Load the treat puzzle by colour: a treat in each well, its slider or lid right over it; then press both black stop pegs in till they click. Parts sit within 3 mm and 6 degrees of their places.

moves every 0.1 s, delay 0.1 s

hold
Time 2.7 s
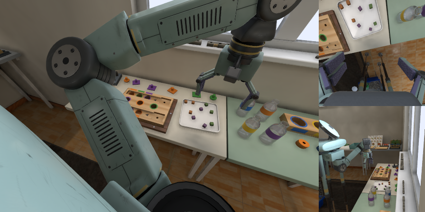C547 R546570319500600500583500444120e461537308

Re501505504
Re503512510
hold
hold
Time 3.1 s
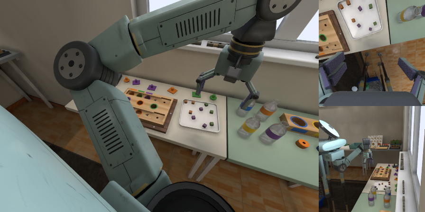C547 R546570319500600500583500444120e462540310

hold
hold
B500503502
B501509505
B502516508
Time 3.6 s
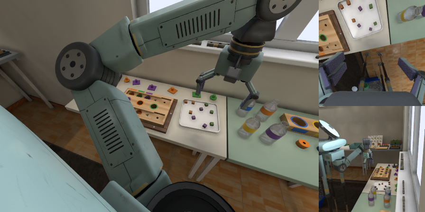C547 R546570319500600500583500444120e462540311

B502522511
B503528514
B503532517
B503536519
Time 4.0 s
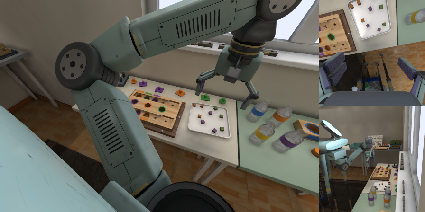C547 R546570319500600500583500444120e462540311

B503538520
B504540521
B504541522
B504540521
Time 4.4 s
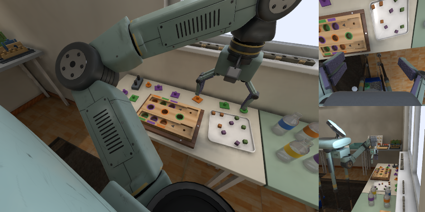C547 R546570319500600500583500444120e462540311

B503537519
B503534518
B502530516
B502524513
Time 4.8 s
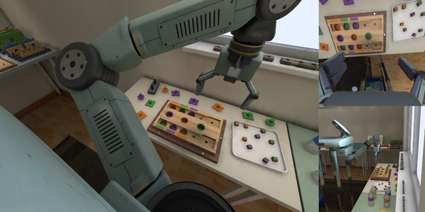C547 R546570319500600500583500444120e462540310

B502518510
B502512507
hold
hold
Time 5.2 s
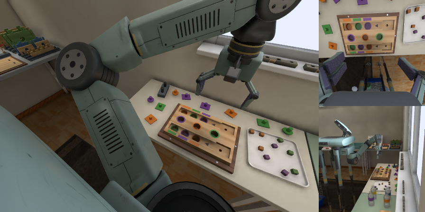C547 R546570319500600500583500444120e462540310

hold
hold
hold
hold
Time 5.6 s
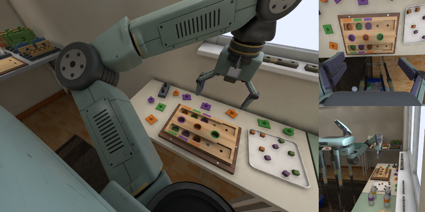C547 R546570319500600500583500444120e462540310

hold
R513510497500500500460
R527520493500499500460
R536527491500499500460
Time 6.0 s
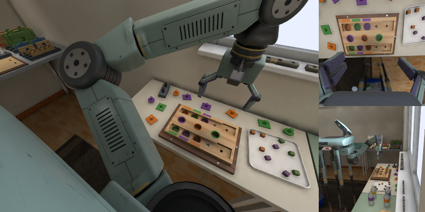C547 R550573318500600500583500445117e463540311

R538528490500499500460
R539529489500499500460e533506520
R540529490500499499460e537514523
R540530490500499499460e537512519
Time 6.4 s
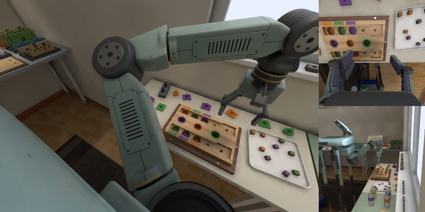C547 R567586313499600500584501446084e477541319

R540530490500499499460
R540529490501499499460
R540529490501498499464e542521516
R540529490e543525515
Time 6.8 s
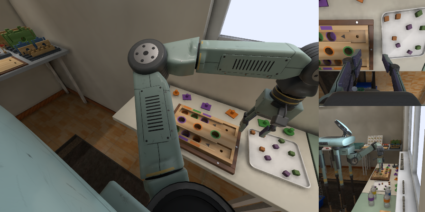C547 R584598308499600500585501447047e494545325

R540530490500499499500e543518509
R538531490500499499500
R532531491500499499500
R520528495
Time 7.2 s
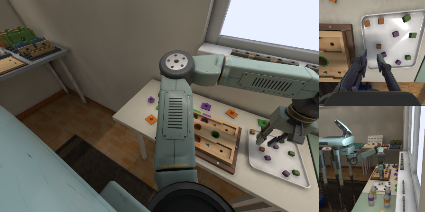C547 R599610304499600500586500449025e512553330

R509522498
R503512500
hold
hold
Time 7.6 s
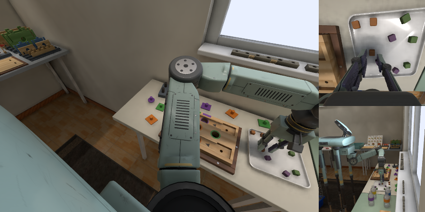C547 R604620302500600500586500449025e519557330

hold
R500507500
R500513500500499500500
R500511500
R500506500500500500488
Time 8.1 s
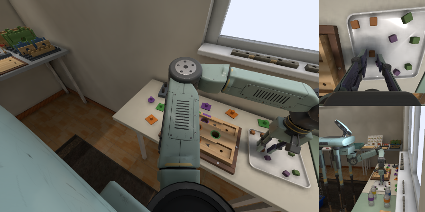C547 R604622302500600500586500449025e519559330

hold
R500501500
hold
hold
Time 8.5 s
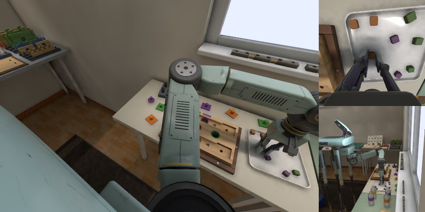C547 R604624302500600500586500450016e519559331

hold
R500494500500500500497
R500486500
R499476501
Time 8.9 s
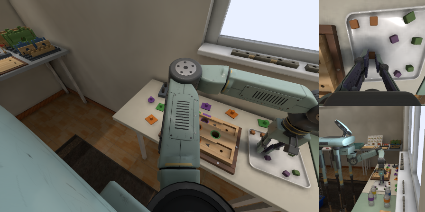C547 R604622302500600500586500450015e518559330

R497468502
R489461507
R479461512
R468470520
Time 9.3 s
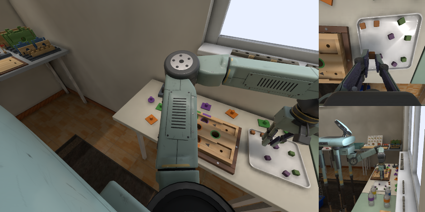C547 R602610304500600500586500450015e516553329

R460482525500501500500
R457493527
R456499528500501501500
R454501528500501501500
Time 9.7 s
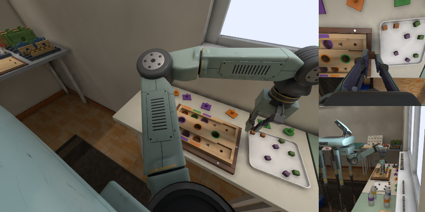C547 R587601314501600500586499449015e498552328

R455500528
R455500528500501501500
R454500528500502501500
R455501528
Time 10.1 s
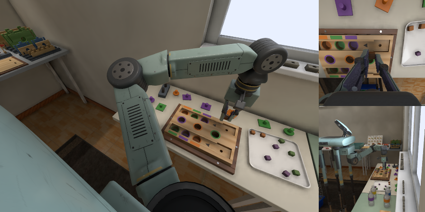C547 R565601328501600500585500447015e478556325

R455500528e463497480
R456500528500501500500e465489476
R455501528e468494477
R457510526500501501500e473508483
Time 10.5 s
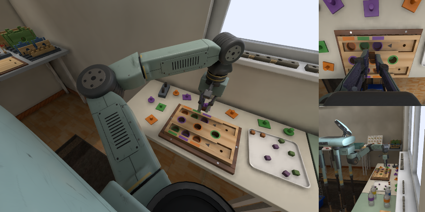C547 R545601341501600500584499446015e461557317

R463520523
R475528516
R487532509
R496527503
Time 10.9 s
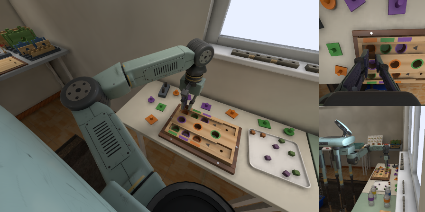C547 R532610349500600499584500445015e451562312

R499518500
R500508500
hold
hold
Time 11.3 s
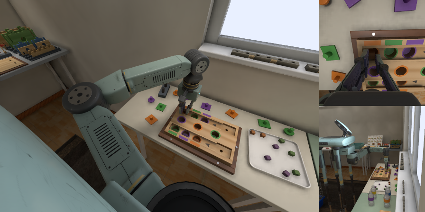C547 R531617350500600500584500445015e450566312

hold
R501500499500501500500
hold
R501500500
R501500500500500500509
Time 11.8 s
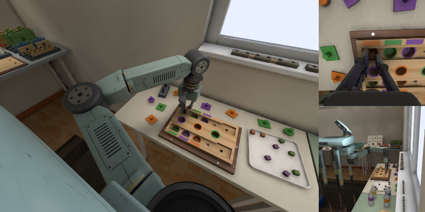C547 R531617350500600500583500445015e450566312

hold
hold
hold
hold
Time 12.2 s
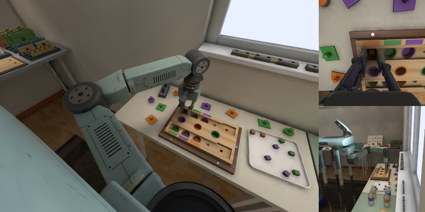C547 R532617350500600500583500445024e450566312

hold
R501492499
R505486497
R518488488500497500500
R532493478500493500500
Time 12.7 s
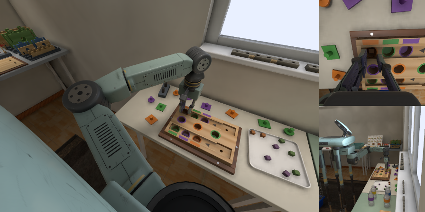C547 R533614349500600500583500445024e451565312

R541497471500492500500
R542500471500492500500
R544501470500492500500
R544500469500492499500
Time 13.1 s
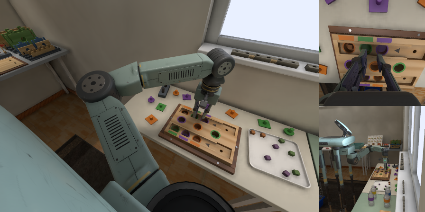C547 R548612338500600500589500454024e460561318

R544500469500492499500
R543500470500492500500
R544500470499492500500
R543500471499492499500
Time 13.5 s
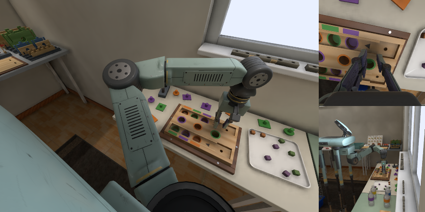C547 R567612324499600501594501466024e477556325

R543500471500492499500
R543500470500492499500
R544499469500492499500e548488502
R543500470500492499500
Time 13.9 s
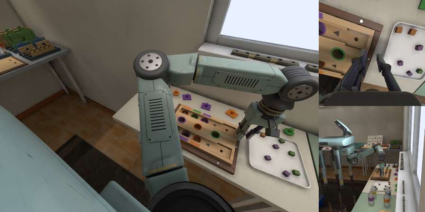C547 R586612310500600500597501477024e498552329

R540505473500492500500
R535511476500493500500
R523516484500496499500
R510519493
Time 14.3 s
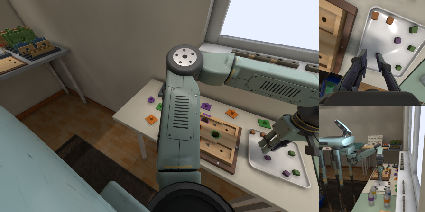C547 R603615298499600500599501489024e518549327

R502513499
hold
R500500500
hold
